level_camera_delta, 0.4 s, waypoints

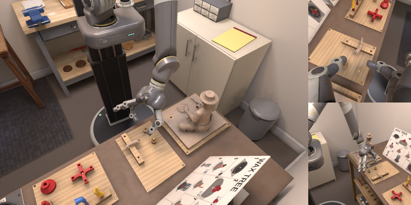R -65 675 449, -37 81 -46, -81 -4 59, 55, tips 0 -50 175, 30 124 157, 0 29 160, -30 124 157. Camera 774, -1 76 65, 100 1 0

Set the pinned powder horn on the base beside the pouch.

R460523451500534500477t500519483i500500501m500496500r500500500
